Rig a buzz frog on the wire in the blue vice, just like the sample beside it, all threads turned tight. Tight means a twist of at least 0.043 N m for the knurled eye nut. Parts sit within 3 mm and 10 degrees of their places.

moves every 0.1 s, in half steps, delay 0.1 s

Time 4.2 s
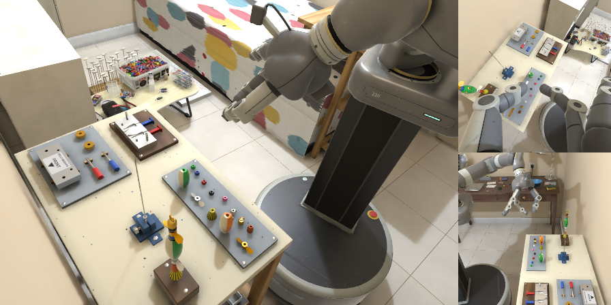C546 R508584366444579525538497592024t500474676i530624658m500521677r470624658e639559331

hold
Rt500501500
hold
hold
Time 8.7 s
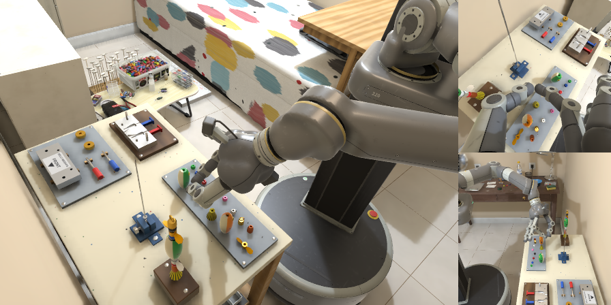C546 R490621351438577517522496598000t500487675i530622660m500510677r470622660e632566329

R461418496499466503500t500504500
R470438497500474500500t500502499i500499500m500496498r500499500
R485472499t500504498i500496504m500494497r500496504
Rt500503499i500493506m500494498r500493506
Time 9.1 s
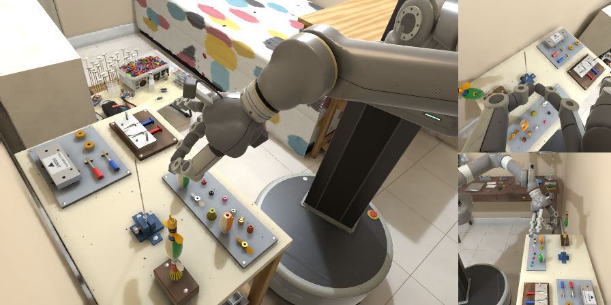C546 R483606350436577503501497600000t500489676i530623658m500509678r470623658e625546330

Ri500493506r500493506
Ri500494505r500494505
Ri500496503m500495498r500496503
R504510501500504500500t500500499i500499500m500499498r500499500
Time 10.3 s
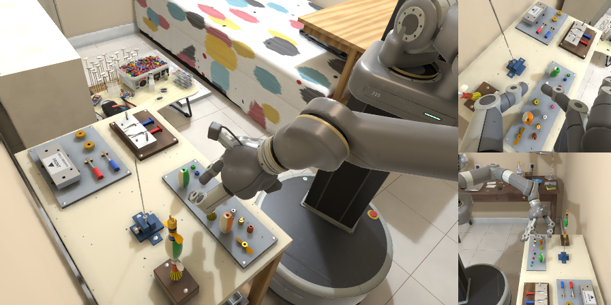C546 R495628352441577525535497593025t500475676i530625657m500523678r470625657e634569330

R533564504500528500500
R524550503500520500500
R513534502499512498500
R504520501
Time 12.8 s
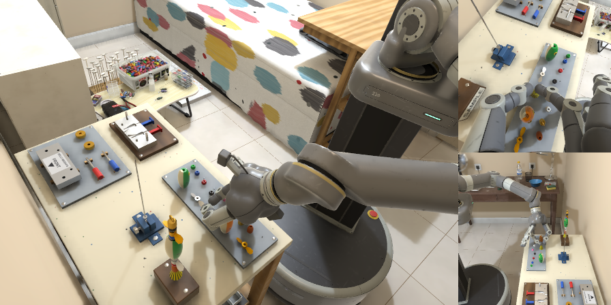C546 R499639352444577532546497589002t500486675i530614666m500510676r470614666e636582332

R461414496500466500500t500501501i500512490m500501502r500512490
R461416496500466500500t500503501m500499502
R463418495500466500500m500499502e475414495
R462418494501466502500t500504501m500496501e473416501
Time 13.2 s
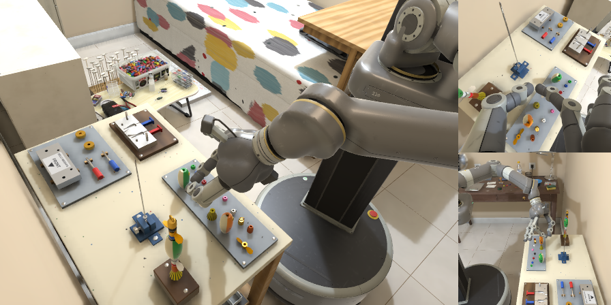C546 R490620351439577517522496598001t500487675i530622659m500511678r470622659e632563329

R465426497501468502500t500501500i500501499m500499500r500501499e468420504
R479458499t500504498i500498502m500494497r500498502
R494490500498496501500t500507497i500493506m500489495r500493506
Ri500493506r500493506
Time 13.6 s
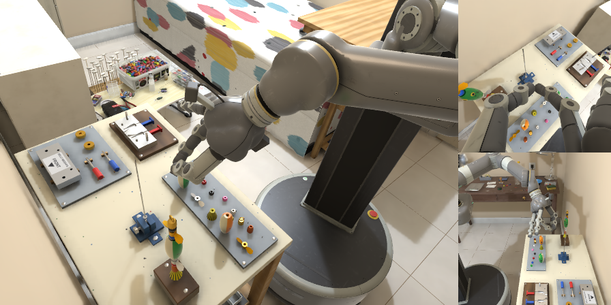C546 R484608350436577506504496600000t500489676i530624658m500509678r470624658e626548330

Rt500503499i500492506m500495498r500492506
Ri500492506r500492506
R504506501500502500500t500501499i500495504m500497499r500495504
R511522503500508500500t500495500i500502499m500504500r500502499
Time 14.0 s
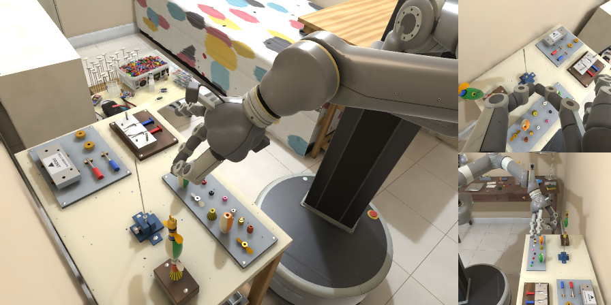C546 R484608350436577505505497600000t500489675i530614665m500509678r470614665e626548330

R522542503500516500500t500487500i500509493m500512500r500509493
R533564504500526500500t500485500i500511491m500515500r500511491
R542578505500532500500
R544584506502532499500t500494500i500504496m500506500r500504496
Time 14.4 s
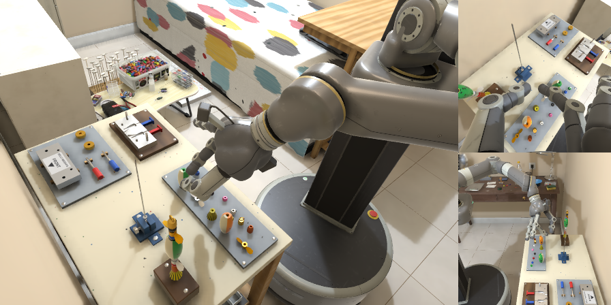C546 R490619351438577515520497598018t500478676i530622659m500520678r470622659e630557329

R542582507502532499500e528588510
R540578508500530500500e525582513
R534566506500524500500
R520548504500516500500
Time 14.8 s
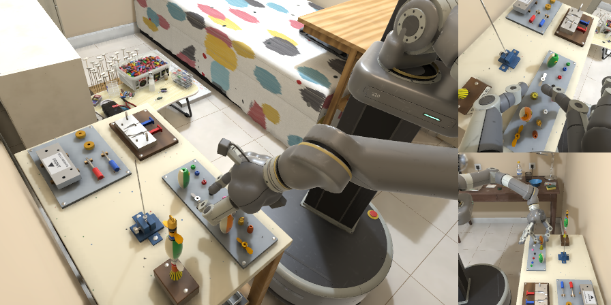C546 R500637353442576529542497591025t500475676i530624657m500523678r470624657e638576331

R509530501
R504516499
R502506499499500498500
hold
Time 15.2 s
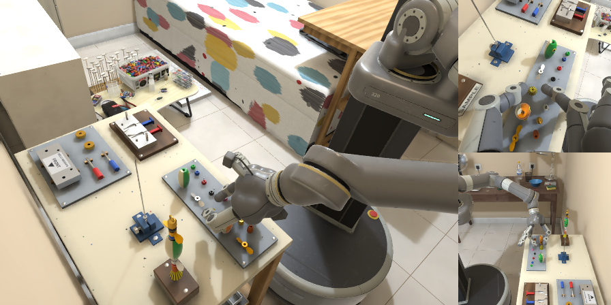C546 R502643353444576532546497589025t500475676i530624657m500523678r470624657e639583333

hold
hold
R497510499
R497520497
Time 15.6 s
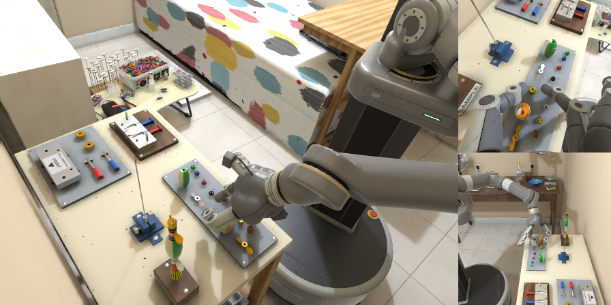C546 R502643353444577532547497588025t500475676i530625657m500523678r470625657e639582332

R499524498
R500522500
R500516500
R500508500
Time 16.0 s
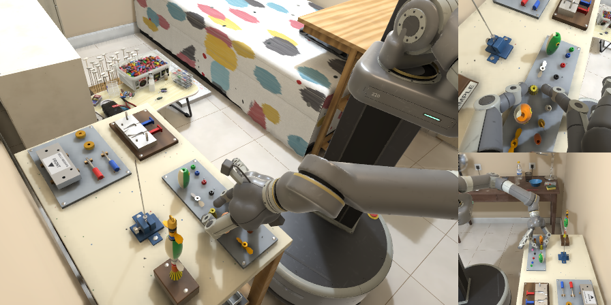C546 R502648353444577532547497588025t500475676i530625657m500523678r470625657e638585333

hold
hold
Rt500504500m500496500
hold
R500500500t500504500m500496500
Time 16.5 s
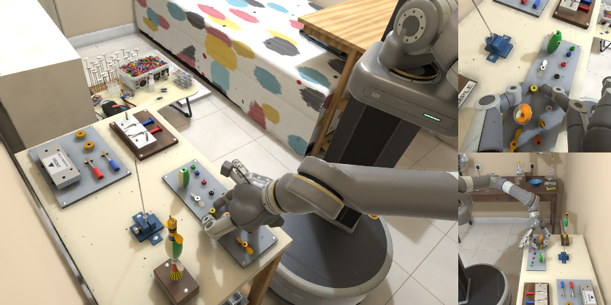C546 R502649353444577532546497588023t500476676i530625657m500522678r470625657e638586333

Rt500504500m500496500
Rt500504500m500496500
Rt500504500m500496500
Rt500499500m500496500
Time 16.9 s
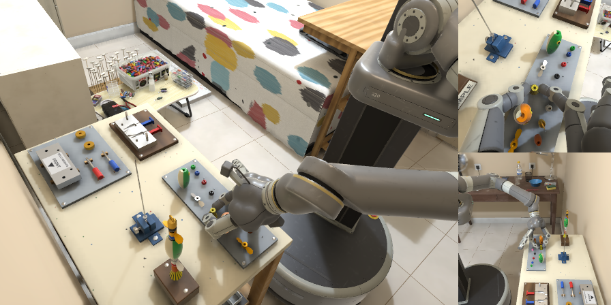C546 R502649353444577532546497588014t500480676i530625657m500517678r470625657e638586333

Rt500501500m500498500
Rt500504499i500496504m500494498r500496504
Rt500506498i500493506m500494497r500493506
Rt500506498i500493506m500492497r500493506
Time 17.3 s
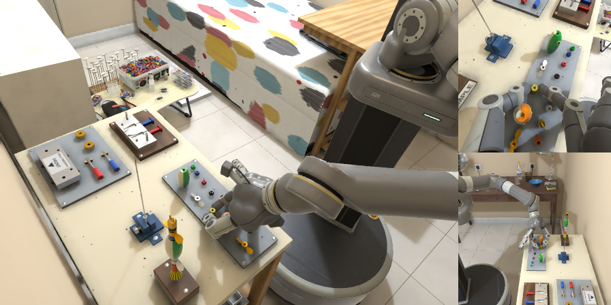C546 R502649353444577532546497588012t500480676i530623658m500516678r470623658e638586333

Rt500506498i500492506r500492506
Ri500492506r500492506
Ri500492506r500492506
Ri500492505r500492505
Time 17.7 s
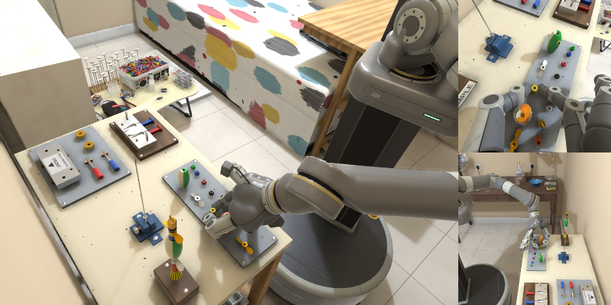C546 R502649353444577532546497588011t500481676i530614666m500516678r470614666e638586333

Ri500492505r500492505
R500498500i500492505r500492505
R500494500i500492505r500492505
R500492500
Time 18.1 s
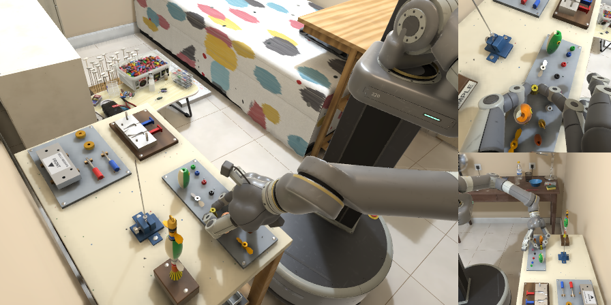C546 R502648352444577532546497588011t500481675i530605672m500516678r470605672e638585333

R500492500
R500492500
R500492500
hold
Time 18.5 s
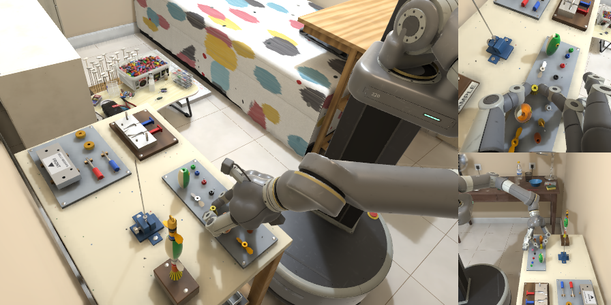C546 R502647352444577532546497588011t500481675i530600674m500516678r470600674e638584333

R500500500
hold
hold
R500492500
R498482501
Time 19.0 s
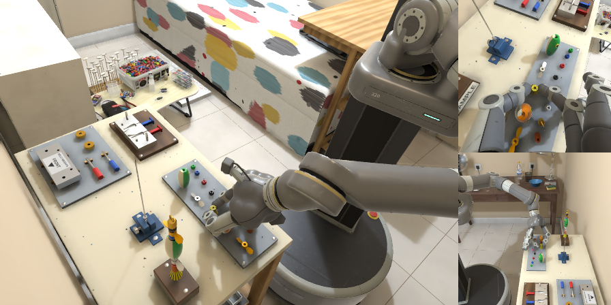C546 R502646352444577532547497588011t500481675i530600674m500516678r470600674e638584333

R492460501500494500500
R483440499502486499500e493460492
R472420497500476500500m500492497e488440489
R460410494500468500500i500499500m500491497r500499500
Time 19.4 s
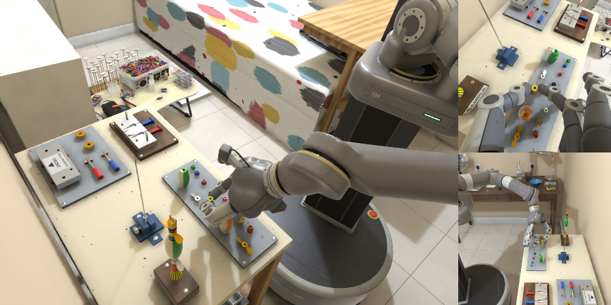C546 R499636352442577528539496592011t500481675i530600674m500516678r470600674e638578331

R454408496500464500500
R454410496500464500500i500498501r500498501
R454410496501464502500i500497501r500497501
R454412494501464502500e458406506
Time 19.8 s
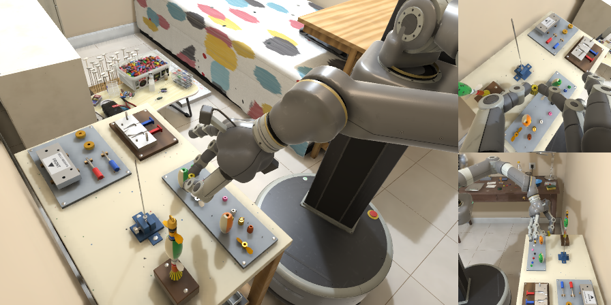C546 R489615350437577511513496599011t500481675i530599675m500516678r470599675e631557329

R454414496500464500500e451406512
R454420496498462501500i500498501r500498501e447406518
R456436495498464501500e444414523
R458456495500466500500
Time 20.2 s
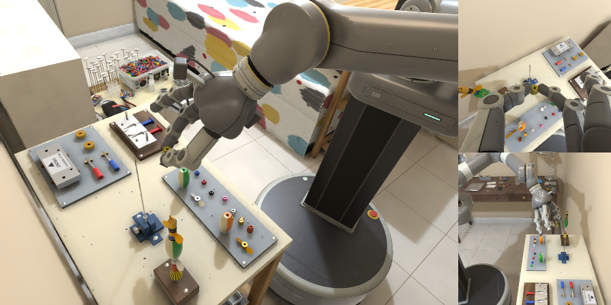C546 R479597349436577493485497599011t500481676i530595676m500516678r470595676e620536332

R466476494500472500500
R478490497500480500500
R487498498501490502500
R493504498498496501500
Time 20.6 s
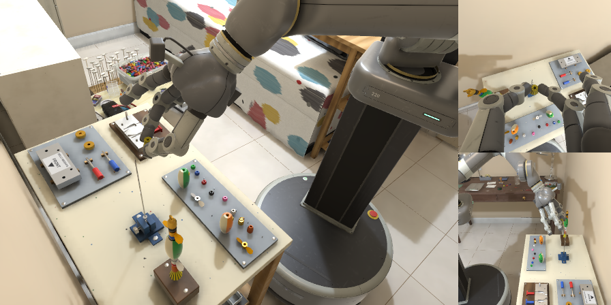C546 R472592348439577481467496594011t500481675i530594677m500516678r470595677e609523336

R498506501498498501500
R500504500
R502502499
hold
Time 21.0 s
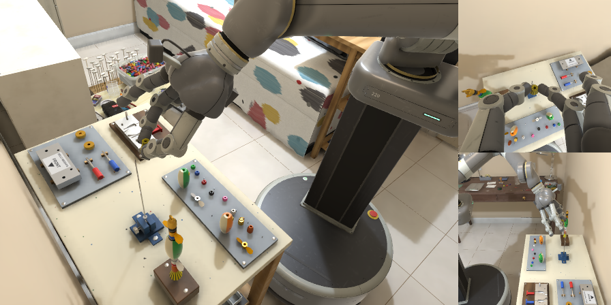C546 R472593348439576480465497594011t500481675i530594677m500516678r470594677e608523337

hold
R492502494
R484506489
R479506486
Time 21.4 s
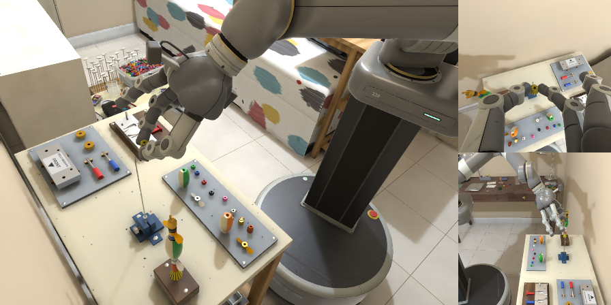C546 R470594347439576480466497594011t500481675i530594677m500516678r470594677e608523337

R479504488
R489504493501500502500
R497506497
R500508500
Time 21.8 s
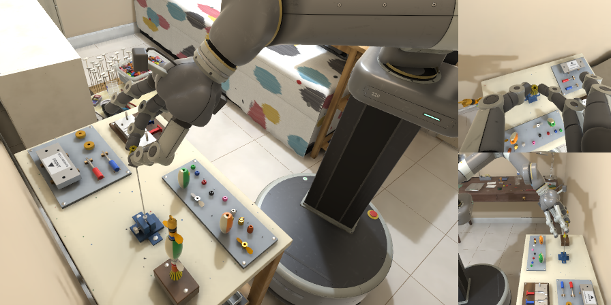C546 R467595345438576480466496594011t500481676i530594677m500516678r470594677e604525336

R500512500
R500520500
R500532500
R500548500e492530488
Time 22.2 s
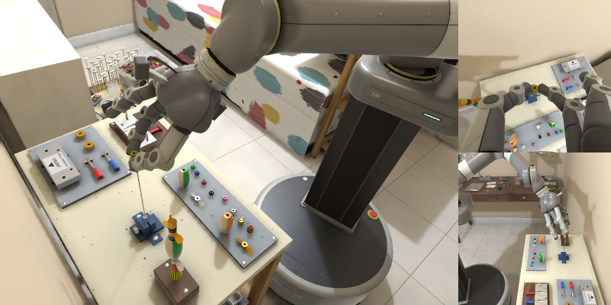C546 R467599345438576481466496594011t500481675i530594677m500516678r470594677e604527335

R500564500e491538486
R502574499e489548485
R502580499
R500582500
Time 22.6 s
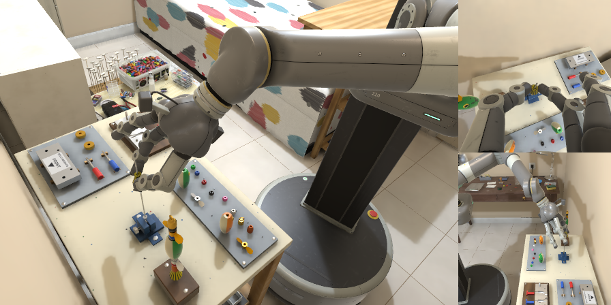C546 R467613345438576480466496594011t500482675i530594677m500516678r470594677e602535332

R500584500
R502580499
R502574499t500504499m500493497
R500558500t500501500m500498499
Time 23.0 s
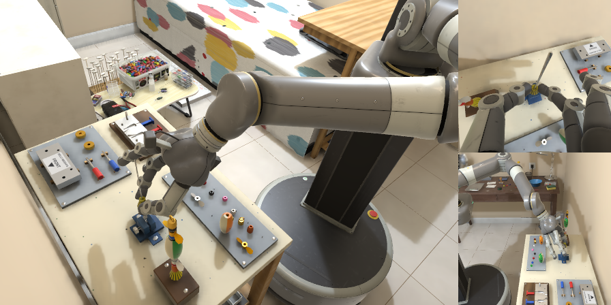C546 R467631345438576481466496594011t500482675i530594677m500516678r470594677e600547329

R500540500t500499500m500501500e499534496
R502520499t500498500m500502500e499522498
Rt500496500m500503500
Rt500495500m500504500
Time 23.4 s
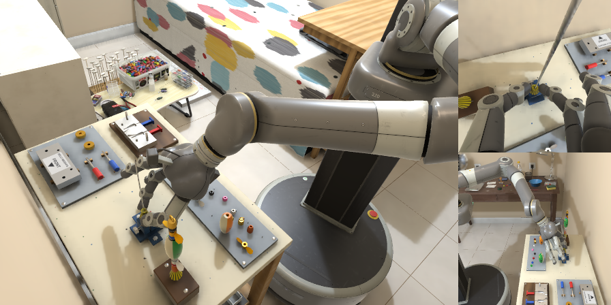C546 R467639345438576480466496594015t500480676i530594677m500518678r470594677e599555329

Rt500494500i500515492m500506500r500515492
Ri500517491r500517491
Ri500517490r500517490
Rt500498500i500514491r500514491
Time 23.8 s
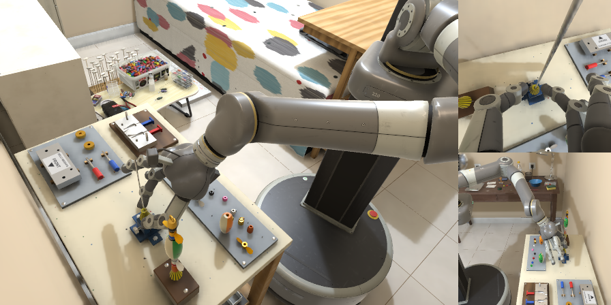C546 R467639345438576480466496594026t500475676i530608670m500524678r470608670e599555329

Rt500492503i500510493m500507502r500510493
Rt500473507i500508494m500526506r500508494
Rt500454506i500506495m500549504r500506495
Rt500441498i500505495m500557498r500505495
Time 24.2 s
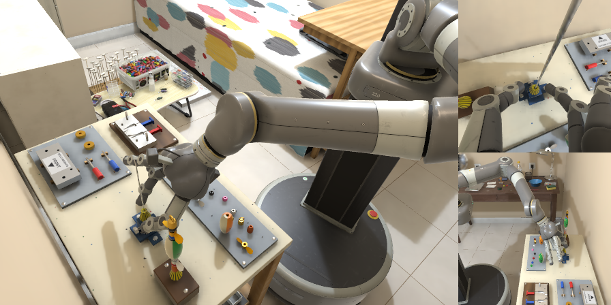C546 R467639345438576480466496594053t500462680i530620661m500538683r470620661e599555329

Rm500544494
Ri500503497r500503497
Rt500487495i500503497r500503497
Ri500503497r500503497
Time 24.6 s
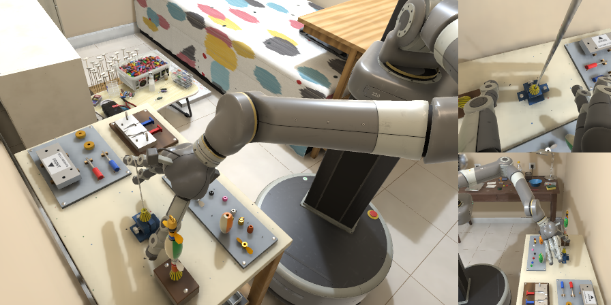C546 R467639345438576480466496594152t500411678i530620661m500589679r470620661e599555329

Rt500499499i500504496m500498500r500504496
R501492502t500509499m500490500
R503480501t500511500m500489500
R507474502t500510499m500490499
